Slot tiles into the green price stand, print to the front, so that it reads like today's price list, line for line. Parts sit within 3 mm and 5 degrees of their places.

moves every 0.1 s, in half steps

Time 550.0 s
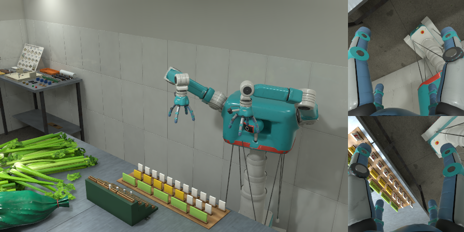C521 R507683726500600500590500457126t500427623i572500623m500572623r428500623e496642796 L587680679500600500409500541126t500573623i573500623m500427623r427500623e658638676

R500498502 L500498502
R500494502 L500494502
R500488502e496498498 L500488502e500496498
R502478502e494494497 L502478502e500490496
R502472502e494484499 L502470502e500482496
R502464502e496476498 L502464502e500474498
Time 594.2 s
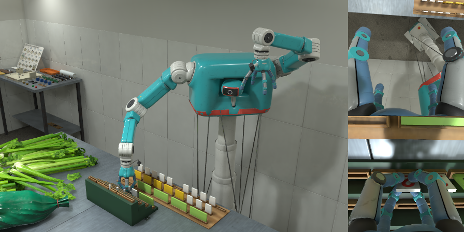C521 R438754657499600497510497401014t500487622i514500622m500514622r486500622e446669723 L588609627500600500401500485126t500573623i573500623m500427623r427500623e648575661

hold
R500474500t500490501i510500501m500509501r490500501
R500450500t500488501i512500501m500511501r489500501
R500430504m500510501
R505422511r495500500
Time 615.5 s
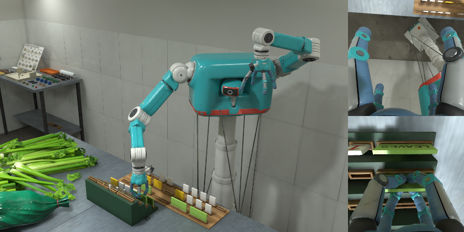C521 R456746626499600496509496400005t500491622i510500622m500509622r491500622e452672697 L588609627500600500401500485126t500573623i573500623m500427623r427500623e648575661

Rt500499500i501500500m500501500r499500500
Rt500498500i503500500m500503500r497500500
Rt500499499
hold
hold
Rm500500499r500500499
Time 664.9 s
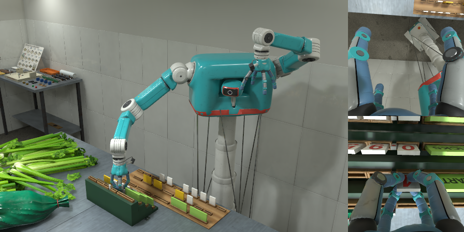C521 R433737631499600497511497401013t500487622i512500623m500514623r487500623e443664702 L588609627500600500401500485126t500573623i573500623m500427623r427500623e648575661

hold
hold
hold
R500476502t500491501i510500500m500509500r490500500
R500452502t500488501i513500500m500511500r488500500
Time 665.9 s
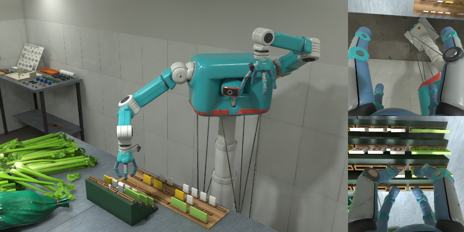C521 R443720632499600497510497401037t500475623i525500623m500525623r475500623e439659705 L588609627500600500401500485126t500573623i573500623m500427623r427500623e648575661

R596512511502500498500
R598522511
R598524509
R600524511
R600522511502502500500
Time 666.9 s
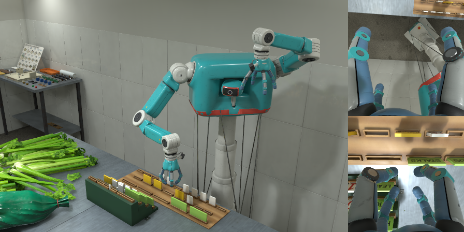C521 R494733637499600498510499400038t500474623i526500623m500526624r475500623e458678700 L588609627500600500401500485126t500573623i573500623m500427623r427500623e648575661

R598522509
R598522511502502500500
R598522511
R592520510
R580518509
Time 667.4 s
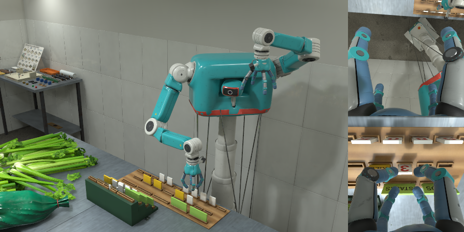C521 R520739639500600500509500400038t500474623i526500623m500526624r475500623e474686694 L588609627500600500401500485126t500573623i573500623m500427623r427500623e648575661

R563514507
R547510505
R527504503
hold
hold
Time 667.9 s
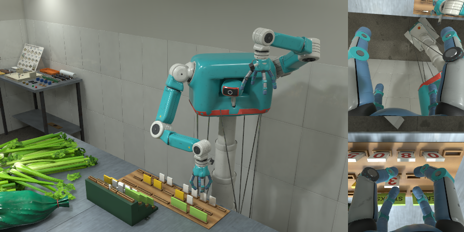C521 R530742639500600499509499400038t500474623i526500623m500526624r475500623e481688693 L588609627500600500401500485126t500573623i573500623m500427623r427500623e648575661

R498496502502500500500
hold
hold
R514524515t500504500i497500500m500495500r504500500
R525548527t500505500i496500500m500494500r505500500
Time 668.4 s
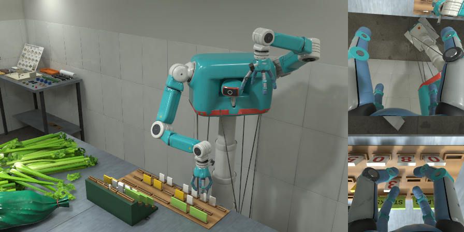C521 R532746641500600501509501400034t500476623i524500623m500524624r476500623e482689693 L588609626500600500401500485126t500573623i573500623m500427623r427500623e648575661

R521550526t500505500i496500500m500494499r505500500
R510540513t500505500i496500500m500494499r506500500
R503532506t500505500i496500500m500494500r505500500
R500522502t500505500i496500500r506500500
R500510502t500505500i496500500m500495500r506500500
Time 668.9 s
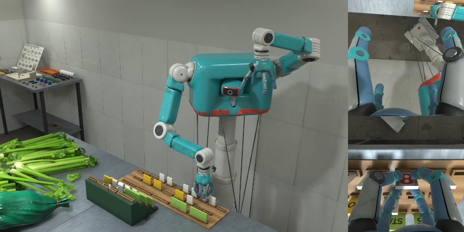C521 R534755644500600500509501400018t500484623i519500623m500516623r484500624e485690696 L588609626500600500401500485126t500573623i573500623m500427623r427500623e648575661

R500502502t500505500i496500500m500494500r506500500
Rt500505500i495500500m500494500r506500500
R500498500t500505500i495500500m500494500r506500500
Rt500500499i495500500m500494499r501500499
R500496500t500499499i495500500m500499499
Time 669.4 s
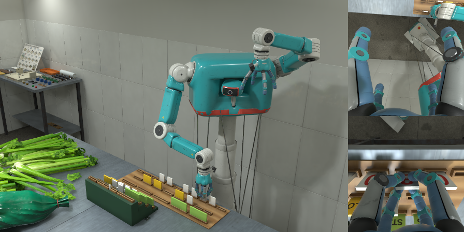C521 R534755644500600500509500400009t500487624i514500624m500510624r488500624e486690696 L588609627500600500401500485126t500573623i573500623m500427623r427500623e648575661

R500482502t500508496i491500496m500489494r513500494
R498464502t500521488i475500482m500473480r529500480
R496446502t500530478i464500465m500461463r539500464
R492432503498500500500t500531474i462500462m500460458r540500459
R476422501t500530475i463500463
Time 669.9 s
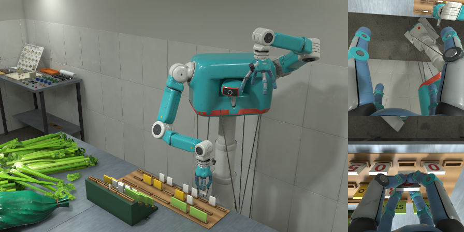C521 R533743644500600499509499400004t500491622i511500622m500508623r491500623e483690696 L588609627500600500401500485126t500573623i573500623m500427623r427500623e648575661

R454420501
R427440498498500498500t500529476
R409462496
R399474498
R399478498
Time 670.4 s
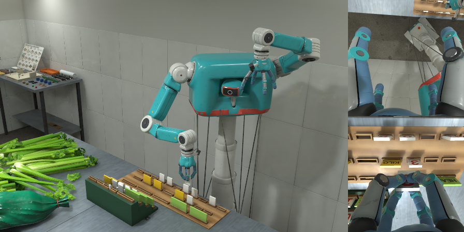C521 R511731643501600499509498400004t500491622i511500622m500508623r492500623e468684700 L588609627500600500401500485126t500573623i573500623m500427623r427500623e648575661

R399480496498500500500
R399480496
R399480498498498500500
R399478498
R399478496498500502500
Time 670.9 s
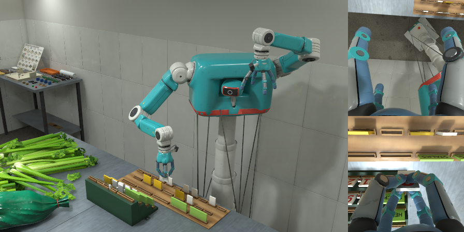C521 R487726642501600498510497401004t500491622i511500622m500508623r492500623e452674707 L588609627500600500401500485126t500573623i573500623m500427623r427500623e648575661

R399480496
R399480498498500500500
R399478498
R399478496498500500500
R399480496498500500500
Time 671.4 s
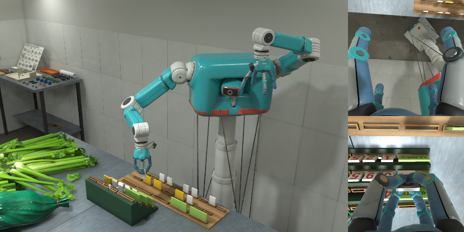C521 R457721641501600496509496401004t500491622i511500622m500508623r492500623e441663713 L588609627500600500401500485126t500573623i573500623m500427623r427500623e648575661

R399480498498500500500
R399482498
R399490496498500500500
R403500495
R417518497
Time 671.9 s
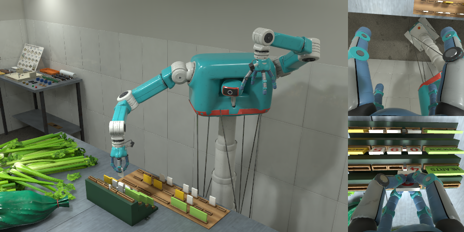C521 R430719640501600495510495401004t500491622i511500622m500508623r492500623e436656714 L588609627500600500401500485126t500573623i573500623m500427623r427500623e648575661

R439536499498498502500
R466542500
R486536502i463500462r539500460
R496520502
hold
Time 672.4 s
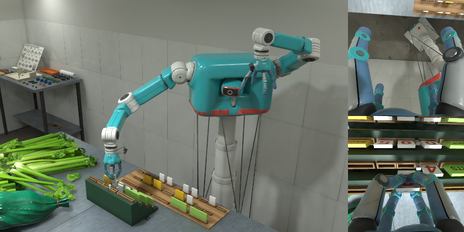C521 R423728640501600494511494401004t500491622i511500622m500508623r492500623e437658712 L588609627500600500401500485126t500573623i573500623m500427623r427500623e648575661

hold
hold
R502518500502502500500
R504536498506504499500
R502532498
R500520498
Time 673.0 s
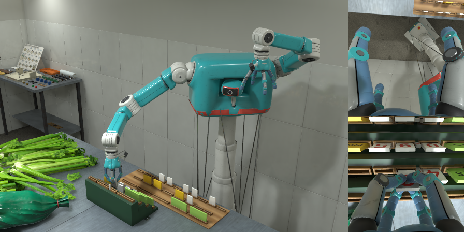C521 R424733639501600497509497400004t500491622i510500622m500508623r492500623e439660709 L588609626500600500401500485126t500573623i573500623m500427623r427500623e648575661

R500518502
R500516502
R502514502
hold
hold
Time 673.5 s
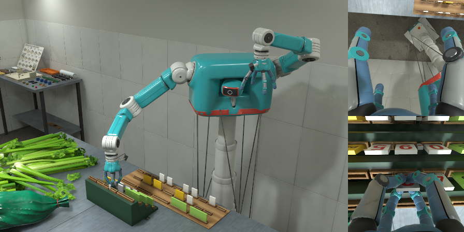C521 R424737639501600497509497400004t500491622i510500622m500508623r492500623e441662708 L588609627500600500401500485126t500573623i573500623m500427623r427500623e648575661

R500498502500500500500
Rt500523484i469500473m499467471r532500473
Rt500508495i488500493m500487492r513500493
Rt500499500i501500500m500501500r499500500
Rt500498500i502500500m500502500r498500500
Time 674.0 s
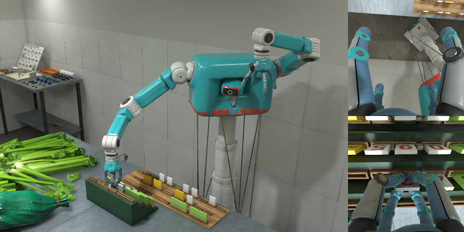C521 R424737639500600497509497400008t500489623i512500622m500510623r490500623e441662708 L588609627500600500401500485126t500573623i573500623m500427623r427500623e648575661

R500500502t500497500i503500500m500503500r497500500
Ri503500500
Rm500502500r498500500
Rt500499499m500501499r499500499
Ri500500499
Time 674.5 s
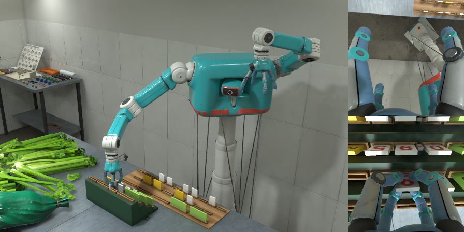C521 R424737640501600497509497400013t500486622i515500622m500513623r487500623e441662708 L588609627500600500401500485126t500573623i573500623m500427623r427500623e648575661

Ri499500500
hold
Rt500501501m500502501r498500501
Rt500500501i500500501
R500494502t500495501i506500501m500507501r493500501
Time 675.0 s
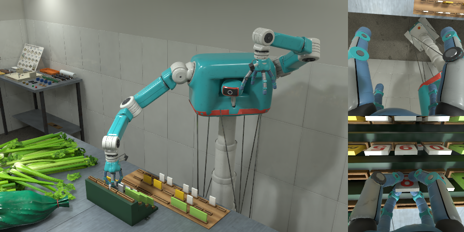C521 R424737639501600497509497400015t500486623i515500623m500514623r485500623e441662708 L588609627500600500401500485126t500573623i573500623m500427623r427500623e648575661

R500476502t500489500i511500500m500512500r489500500
R500454502t500490500i510500500r490500500
R500434502i507500500m500507500
R508426501
R535438504
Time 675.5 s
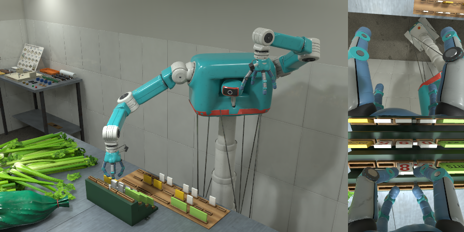C521 R425723639500600497509497400037t500475623i525500623m500525623r475500623e437657711 L588609627500600500401500485126t500573623i573500623m500427623r427500623e648575661

R563462509502500500500
R586492510t500499500
R596514511
R598522511502500500500e525538505
R598522511
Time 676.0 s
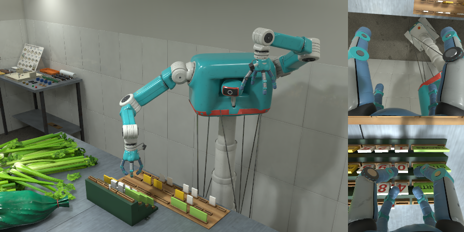C521 R449724642500600498509498400038t500474623i525500623m500525623r475500623e439661714 L588609627500600500401500485126t500573623i573500623m500427623r427500623e648575661

R598522511
R598524511
R598524511
R598522511502500500500
R598522511
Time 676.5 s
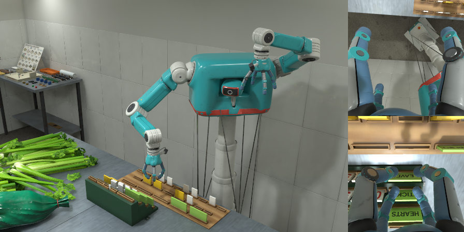C521 R476731644499600499509499400038t500474623i525500623m500526623r475500623e447671712 L588609627500600500401500485126t500573623i573500623m500427623r427500623e648575661

R598522511
R598524511
R598522511502500498500
R598522511
R596522511
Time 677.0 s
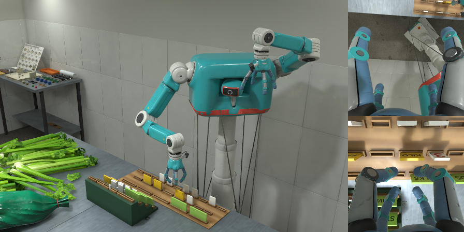C521 R502737647500600500509500400038t500474623i525500623m500526623r475500623e460681708 L588609627500600500401500485126t500573623i573500623m500427623r427500623e648575661

R590520510
R580518509
R563514509
R547510507
R527504505502500500500
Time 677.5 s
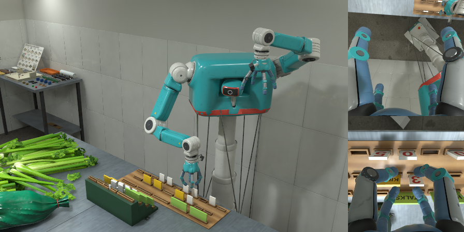C521 R520742649500600500509500400038t500474623i525500623m500526623r475500623e472687704 L588609627500600500401500485126t500573623i573500623m500427623r427500623e648575661

hold
R500498502500500500500
hold
R500502504t500503500i496500500m500496500r504500500
R512522515t500504500i495500500m500495500r505500500
R521544526t500504500i495500500m500495500r505500500
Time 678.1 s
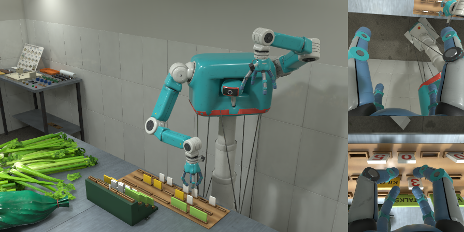C521 R520743649500600500509500400035t500475623i524500623m500524623r476500623e474688705 L588609627500600500401500485126t500573623i573500623m500427623r427500623e648575661

R517548524t500504500i495500500m500495500r506500500
R510542515t500504500i495500500m500495500r505500500
R505532506t500504500i495500500m500495500r506500500
R500522502t500504501i495500500m500495500r506500500
R498510500t500504501i495500500m500495500r506500500
